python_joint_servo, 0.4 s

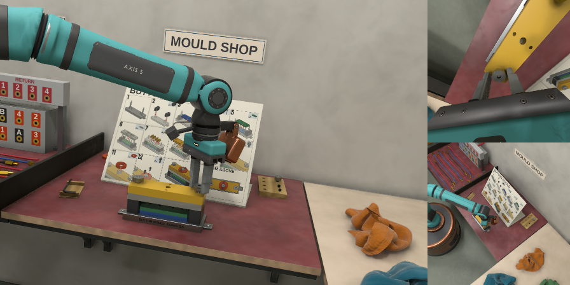R joints 37 7 97 0 76 -13, 595 -400 108, 0 0 -100, 40 92 0, 35. Base. Camera -195 -816 444, 87 43 -24, 47 -88 11
arm.servo_j([0.643, 0.129, 1.686, 0.000, 1.325, -0.235])
arm.gripper.move(0.035)
base.move(0.000, 0.000, 0.000)

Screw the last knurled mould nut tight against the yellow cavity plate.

arm.servo_j([0.642, 0.129, 1.687, -0.003, 1.324, -1.341])
